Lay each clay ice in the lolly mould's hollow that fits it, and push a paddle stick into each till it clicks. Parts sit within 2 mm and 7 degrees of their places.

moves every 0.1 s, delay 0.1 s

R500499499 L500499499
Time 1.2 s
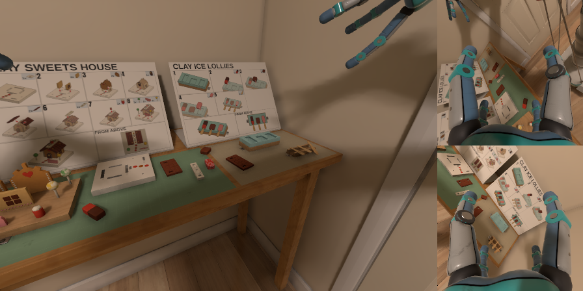C525 R555482344439547563572501569126t500427623i572500623m500572623r428500623e634504283 L449498284580554527529504404126t500573623i573500623m500427623r427500623e392517219

B500500503
B500500511
B500500523
R500498500 B500500535
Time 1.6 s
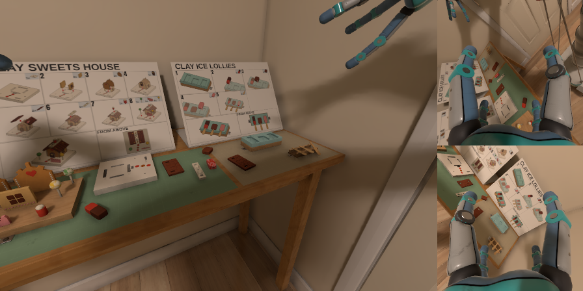C525 R555482344439548563572501569126t500427623i572500623m500572623r428500623e635504282 L449498284580554526529504404126t500573623i573500623m500427623r427500623e392517219

B500501545
B500502554
R499499500 B500503562
B500505568
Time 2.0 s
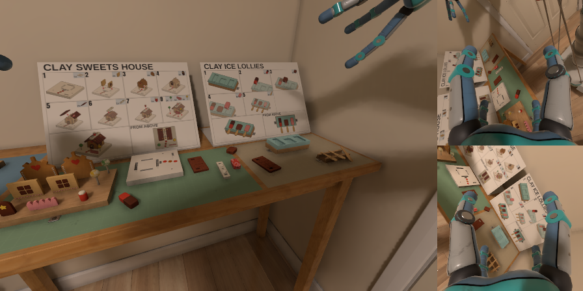C525 R555482344439548563572501569126t500427623i572500623m500572623r428500623e636504281 L449498284580554527529504404126t500573623i573500623m500427623r427500623e392517221

L499499499 B500506573
B500508577
R499499500 B500510579
B501512580
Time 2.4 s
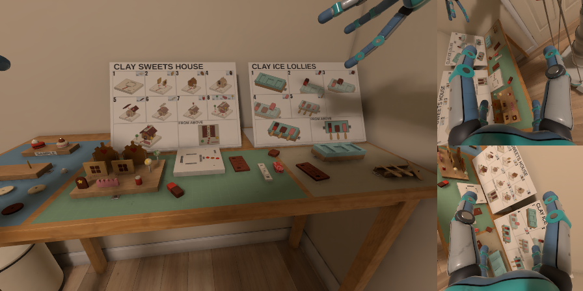C525 R555482344439548563572501569126t500427623i572500623m500572623r428500623e636504280 L449498284580554526529504404126t500573623i573500623m500427623r427500623e392517222

B502514579
B502516577
B503518570
B503520559
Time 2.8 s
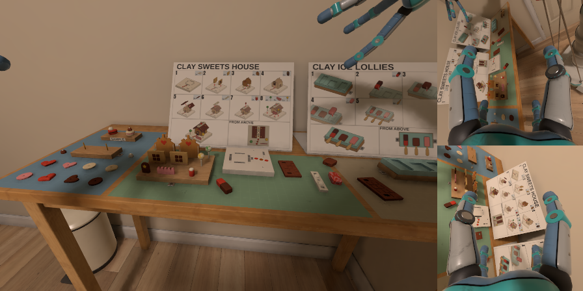C525 R554482344439548563572501569126t500427623i572500623m500572623r428500623e636503280 L449498284580554527529504404126t500573623i573500623m500427623r427500623e392517221

R501499499 B502522552
B502523544
B501525536
R500499500 L500499500 B501526525
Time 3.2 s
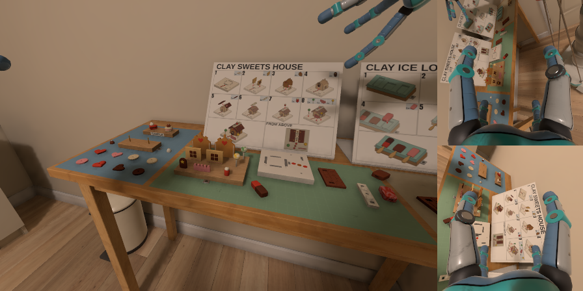C525 R555482344439547563572501569126t500427623i572500623m500572623r428500623e635504282 L449498284580554527529504404126t500573623i573500623m500427623r427500623e392517220

R502499499 L502498500 B500527519
B502528508
B510528503
B524528493
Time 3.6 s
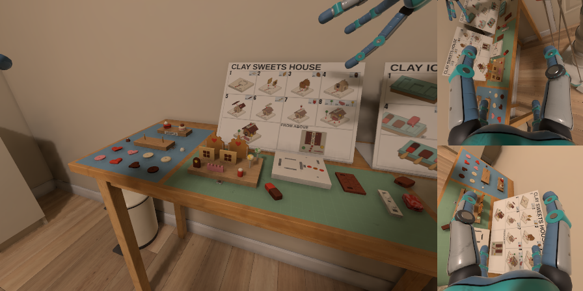C525 R555482344438547563572501569126t500427623i572500623m500572623r428500623e635504282 L449498284580554527529504404126t500573623i573500623m500427623r427500623e392517220

R498500503 B538527483
R500501504 B547525480
L500500502 B551524478
B550524478
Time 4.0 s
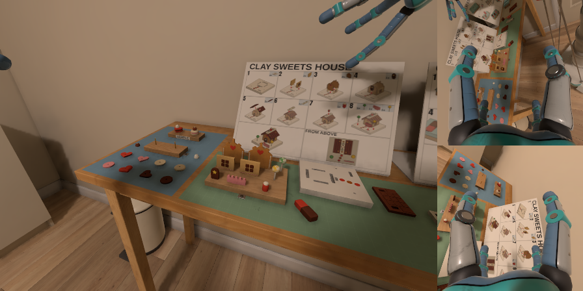C525 R555482344439548563572501569126t500427623i572500623m500572623r428500623e636504280 L449498284580554526529503404126t500573623i573500623m500427623r427500623e394517216

B545523477
B533523477
B517522477
B506522474
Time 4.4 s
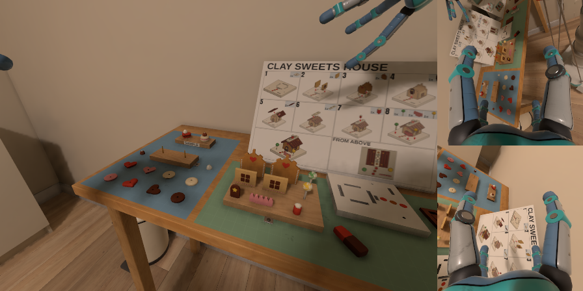C525 R555482344439548563572501569126t500427623i572500623m500572623r428500623e635504281 L449498284580554526529503404126t500573623i573500623m500427623r427500623e393517217

B501522474
B500520475
B499520470
B499520461
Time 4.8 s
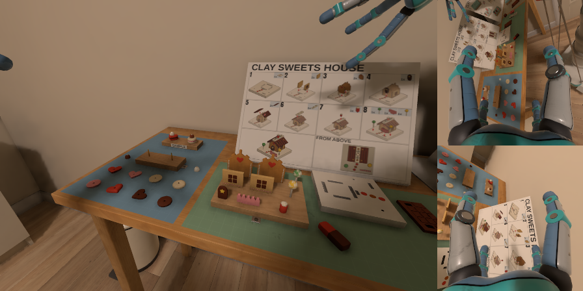C525 R555482344439548563572501569126t500427623i572500623m500572623r428500623e633504285 L449498284580554526529504404126t500573623i573500623m500427623r427500623e392517217

R502498498 B499518457
B499517450
L500499501 B500516440
R501499499 B500514434
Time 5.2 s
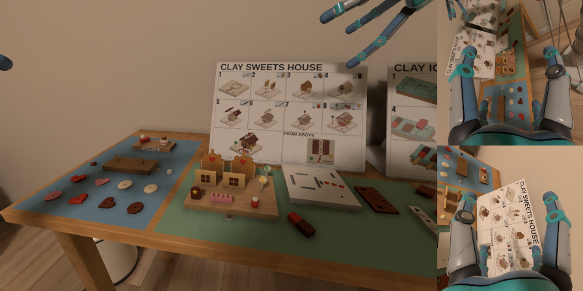C525 R555482344439548563572501569126t500427623i572500623m500572623r428500623e633504286 L449498284580554526529504404126t500573623i573500623m500427623r427500623e392517216

L501499501 B500512428
R501499499 B501510425
B501508422
R500499500 B501507418
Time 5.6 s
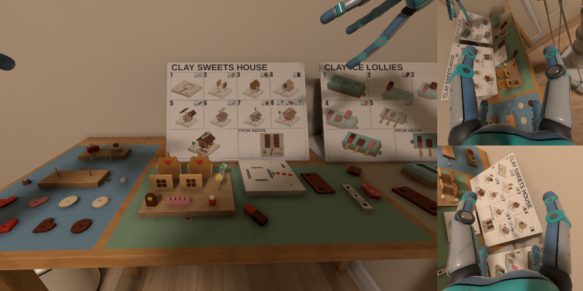C525 R555482344439547563572501569126t500427623i572500623m500572623r428500623e632504286 L449498284580554526529504404126t500573623i573500623m500427623r427500623e392517216

B502505418
B503502420
B503501417
B503500416
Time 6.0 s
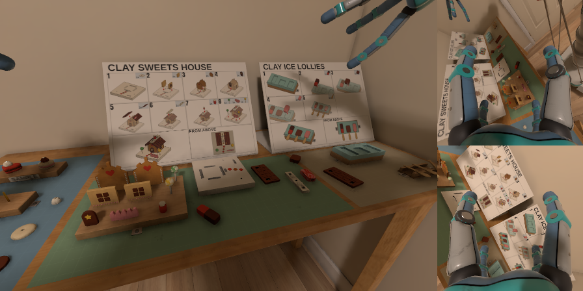C525 R555482344439548563572501569126t500427623i572500623m500572623r428500623e632504287 L449498284580554526529504404126t500573623i573500623m500427623r427500623e392517215

R501498499 B503497423
B503495428
B502494432
B501492439
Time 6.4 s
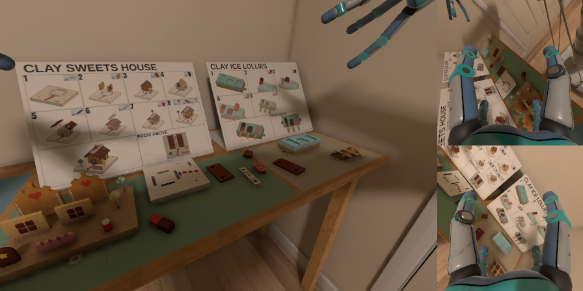C525 R556482344439548563572501569126t500427623i572500623m500572623r428500623e633504286 L449498284580554526529504404126t500573623i573500623m500427623r427500623e392517216

B501490448
R499499501 B501489457
B500488465
B500487475
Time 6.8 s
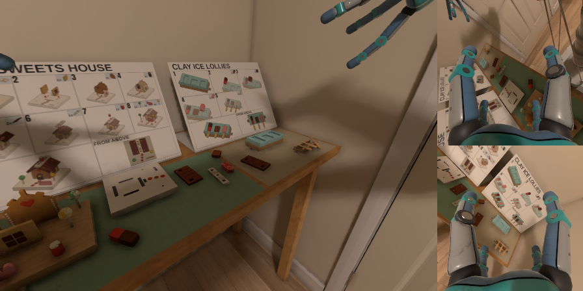C525 R555482344439548563572501569126t500427623i572500623m500572623r428500623e633504284 L449498284580554526529504404126t500573623i573500623m500427623r427500623e392517217

B500486482
R499499499 L500498498 B500485491
hold
hold
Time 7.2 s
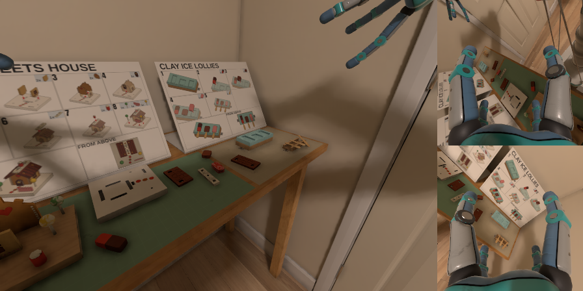C525 R555482344439548563572501569126t500427623i572500623m500572623r428500623e634504283 L449498284580554526529503404126t500573623i573500623m500427623r427500623e392517218

hold
hold
hold
hold
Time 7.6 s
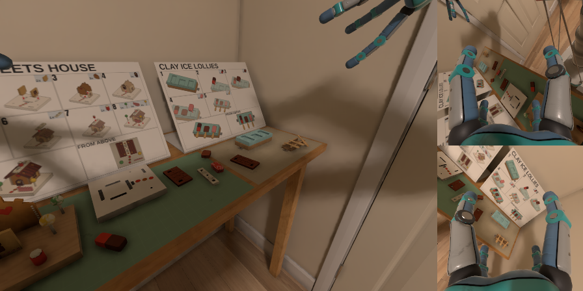C525 R555482344439548563572501569126t500427623i572500623m500572623r428500623e634504283 L449498284580554526529504404126t500573623i573500623m500427623r427500623e392517218

R492502494497495500500t500502500i498500500m500498500r502500500 L494499495 B500500500
R481506489494489499500t500511500i489500500m500489500r511500500 L487499491
R471509484492485499500t500512500i488500500m500488500r512500500 L480498486
R463512482490481498500t500511499i489500499m500489499r511500499 L475498484
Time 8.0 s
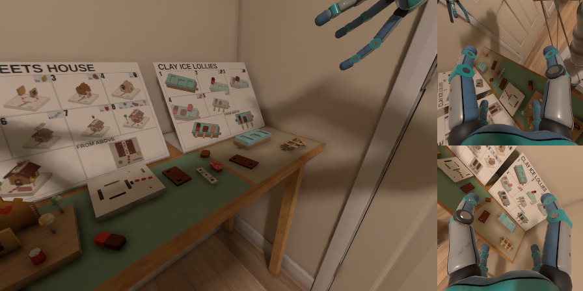C525 R549484341433552553564505577119t500434624i566500624m500566624r434500624e634503285 L445498282580554527529504404126t500573623i573500623m500427623r427500623e391517217

R455514479488477495500t500507499i490500499m500490499r510500499 L477500486
R452515476487476494500t500506500i489500500m500489500r511500500 L483499488
R452516475488476493500t500505500i495500500m500495500r505500500 L491499493
R454516476490477492500t500505500i495500500m500495500r505500500e475470541 L497499498
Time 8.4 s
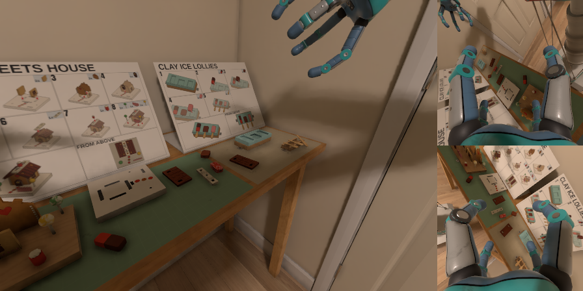C525 R530491331425563519536516592096t500444623i553500623m500553623r447500623e630493297 L437498276580554527529504405126t500573623i573500623m500427623r427500623e387517209

R456515478492479491500t500506500i496500500m500496500r504500500e467481543
R459515479493481491500t500498500i495500500m500495500r505500500e455501543
R458516478494480490500t500506501i484500499m500484499r516500499e444515543
R454519477495479489500t500503500i499500500m500499500r501500500e434517540
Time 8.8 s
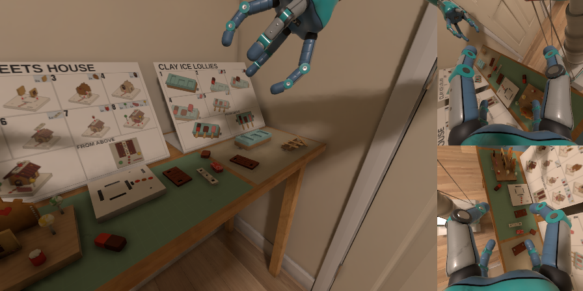C525 R511499320434574488509524597087t500447623i548500623m500548623r452500623e616486315 L436498276580554527529504404126t500573623i573500623m500427623r427500623e387517209

R451521476497479488500t500502500i499500500m500499500r501500500e427515534
R451524474499478488500t500501499i506500500m500506500r494500500
R452527473501479488500t500501500
R453530474502480489500
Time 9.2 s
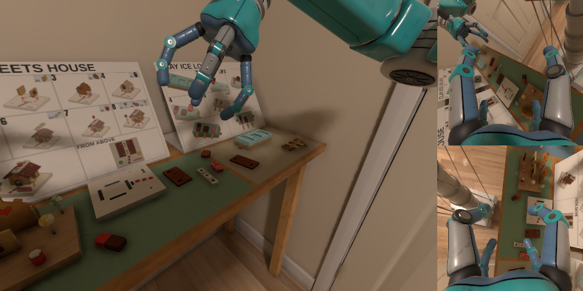C525 R491509309456584467482528594081t500451623i546500623m500546623r454500623e586492330 L436498276580554526529504404126t500573623i573500623m500427623r427500623e387517209

R456532476503481490500
R459536477505483491500
R463540479505484493500
R468543481505486495500
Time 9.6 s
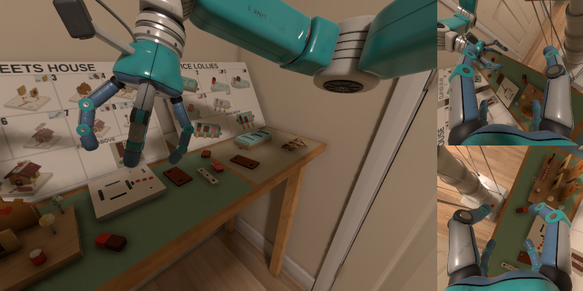C525 R472525299479591463461527588082t500452623i547500623m500547623r453500623e556496332 L436498276580554526529504404126t500573623i573500623m500427623r427500623e387517209

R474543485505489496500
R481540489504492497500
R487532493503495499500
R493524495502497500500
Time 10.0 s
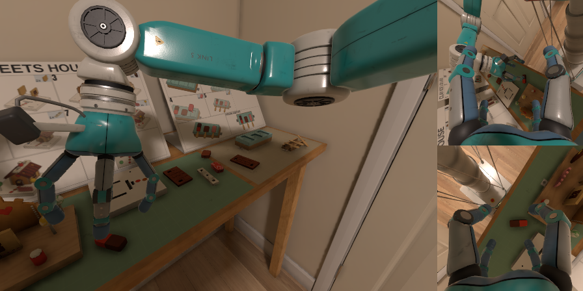C525 R462543293491594466449525582082t500452623i547500623m500547623r453500623e539501326 L436498276580554526529504404126t500573623i573500623m500427623r427500623e387517209

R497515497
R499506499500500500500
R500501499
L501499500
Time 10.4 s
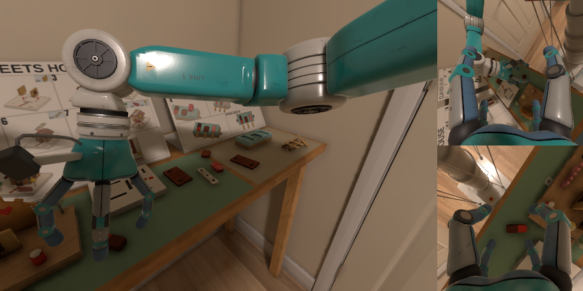C525 R461549292492594467447524582082t500452623i547500623m500547623r453500623e537503324 L436498276580554526529504404126t500573623i573500623m500427623r427500623e387517209

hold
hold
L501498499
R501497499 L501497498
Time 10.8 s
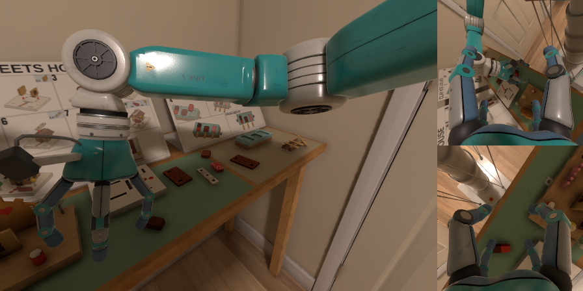C525 R461549292492594467448524582082t500452623i547500623m500547623r453500623e537503324 L436498276580554526529503404126t500573623i573500623m500427623r427500623e387517209

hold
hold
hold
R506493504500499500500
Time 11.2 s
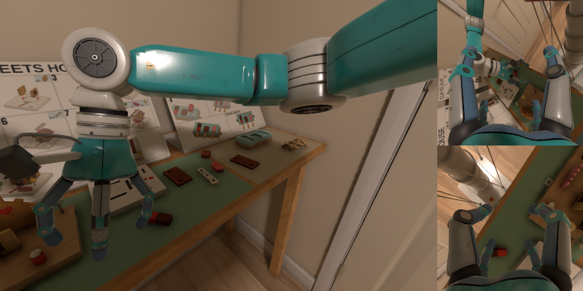C525 R461548292492594467448524582082t500452623i547500623m500547623r453500623e537503324 L436498276580554526529504404126t500573623i573500623m500427623r427500623e387517209

R513489509500498500500
R520492514500497500500
R523498517500496500500
R519503514500497500500
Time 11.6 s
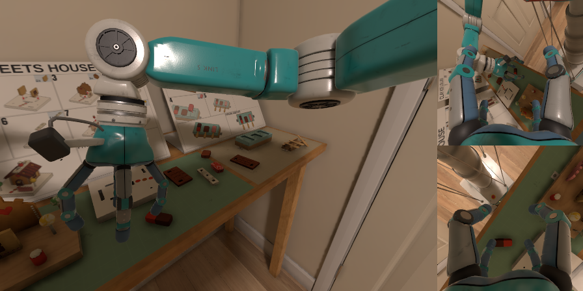C525 R467546297493594466445524580082t500452623i547500623m500547623r453500623e542502326 L436498276580554526529504404126t500573623i573500623m500427623r427500623e387517209

R512505509501498500500
R506504504
hold
hold
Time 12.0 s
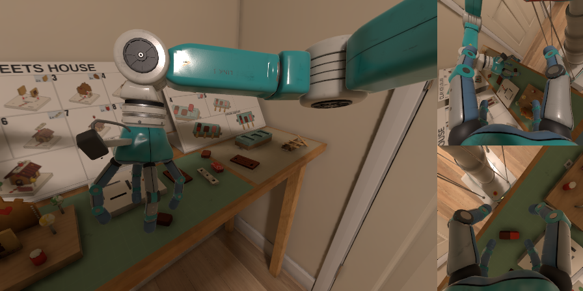C525 R471548300494594467443524578082t500452623i547500623m500547623r453500623e547502328 L436498276580554526529504404126t500573623i573500623m500427623r427500623e387517209

hold
R501510500
R502520501500501500500
R502519500
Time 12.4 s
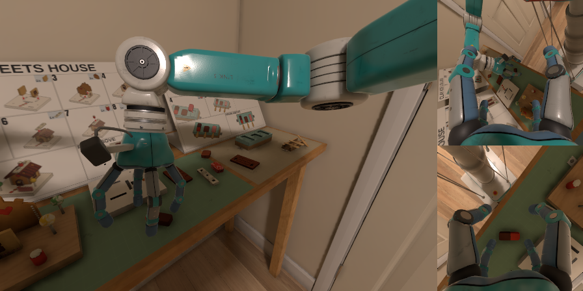C525 R472551301494594467443524578082t500452623i547500623m500547623r453500623e548503327 L436498276580554526529504404126t500573623i573500623m500427623r427500623e387517209

R501512500
R500507499
R500505499
hold
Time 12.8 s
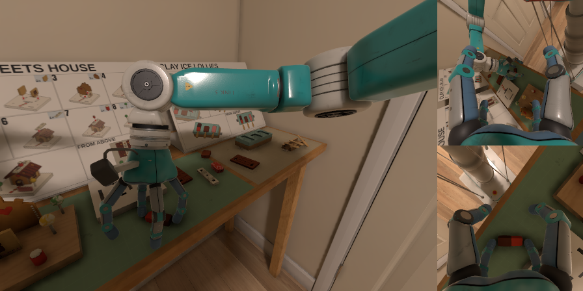C525 R472557301493594467443524579082t500452623i547500623m500547623r453500623e548506326 L436498276580554526529504404126t500573623i573500623m500427623r427500623e387517209

hold
hold
R501498500t500505500i495500501m500495501r506500501
R501497500
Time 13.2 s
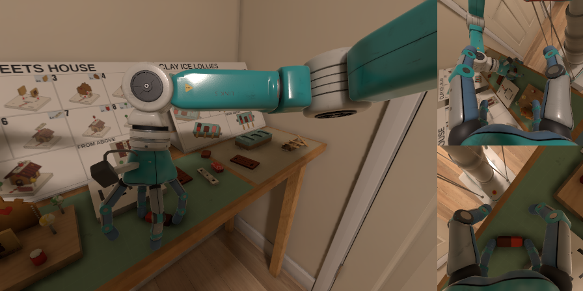C525 R472557301493594467443524579081t500452623i547500623m500547623r453500623e548506326 L436498276580554526529504404126t500573623i573500623m500427623r427500623e387517209

Rt500505500i495500500m500495500r505500500
R500497499t500501500i498500500m500498500r502500500
Rt500502499i497500499m500497499r503500499
Rt500502500m500497500
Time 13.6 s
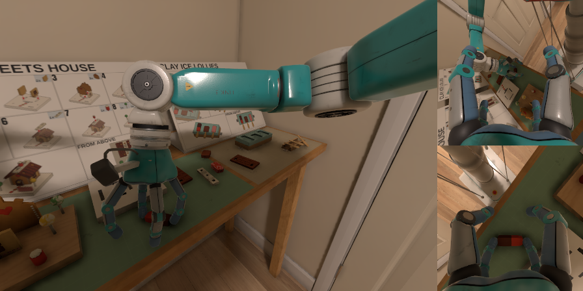C525 R472556301493594467443524579072t500457623i543500623m500543623r458500623e548506326 L436498276580554526529504404126t500573623i573500623m500427623r427500623e387517209

Rt500502500
Rr502500500
R501498499i499500500
R501492499m500498500r501500501e500501500
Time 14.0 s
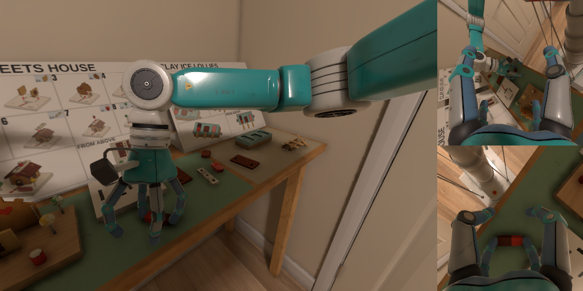C525 R472556301493594467443524579069t500459623i541500623m500542623r459500623e548506326 L436498276580554526529504404126t500573623i573500623m500427623r427500623e387517209

R501485501500501500500
R505481506500508500500r502500500
R509479513500516500500m500498500
R515481519500523500500
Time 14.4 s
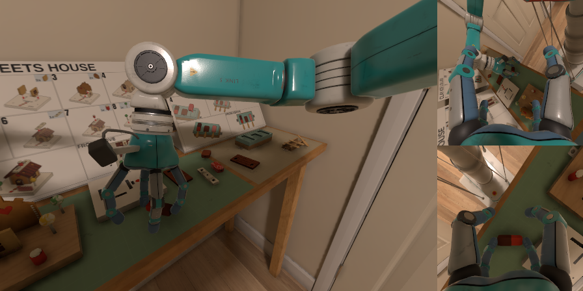C525 R473550303491594467450524583069t500459623i540500623m500542623r458500624e550504327 L436497276580554526529504404126t500573623i573500623m500427623r427500623e387517209

R518483523500529500500m500497500
R520486526500532500500r503500500
R520488528500534500500
R521490528500535500500
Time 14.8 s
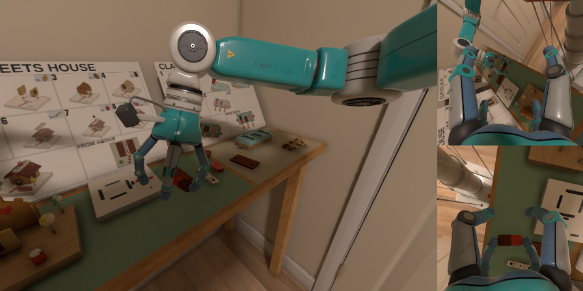C525 R480544314477594474490524597069t500459623i540500623m500541623r459500623e563502330 L436497276580554526529504404126t500573623i573500623m500427623r427500623e387517209

R521491528500536500500m500497499r503500499
R521492528500535500500e528500496
R520493527500535499500m500496499r503500499e525499496
R521495527500535499500e523497496
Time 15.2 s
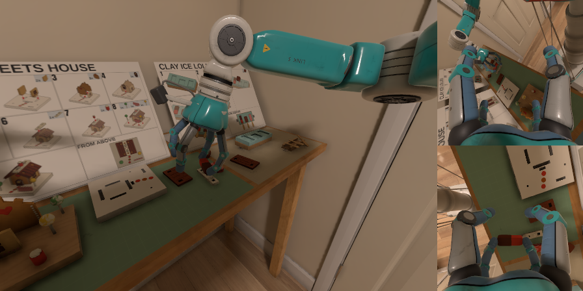C525 R488541327467594489541525588068t500459623i540500623m500541623r459500623e577500330 L436498276580554526529504404126t500573623i573500623m500427623r427500623e387517209

R521495528501535500500
R520496528501535500500r504500500
R519496527500535500500
R520497528500536500500m500496500
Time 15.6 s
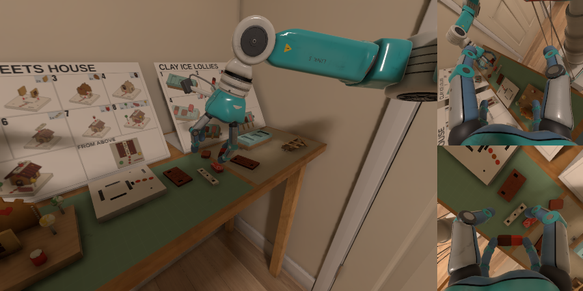C525 R497539339467594507580524555068t500459623i540500623m500541623r459500623e586499328 L436498276580554526529504404126t500573623i573500623m500427623r427500623e387517209

R521497528501536500500
R520498527501535500500
R519498528500535500500
R519499528500535499500
